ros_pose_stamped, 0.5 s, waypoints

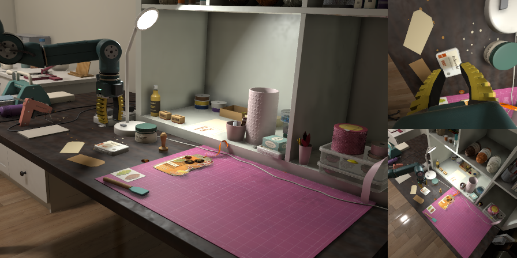R 153 214 842, -1 0 -100, -8 100 0, 37. Base. Camera 1228 -524 1197, -65 70 -28, 72 69 4
pose: {position: {x: 0.1533, y: 0.2143, z: 0.8417}, orientation: {x: 0.039, y: -0.999, z: -0.001, w: 0.004}}
gripper: {position: 0.0371}
base: {forward: 0.0000, left: 0.0000, turn_left: 0.000}

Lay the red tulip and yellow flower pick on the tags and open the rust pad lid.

pose: {position: {x: 0.1588, y: 0.1972, z: 0.8316}, orientation: {x: -0.179, y: -0.970, z: -0.108, w: 0.128}}
gripper: {position: 0.0920}
base: {forward: 0.0001, left: 0.0000, turn_left: 0.000}
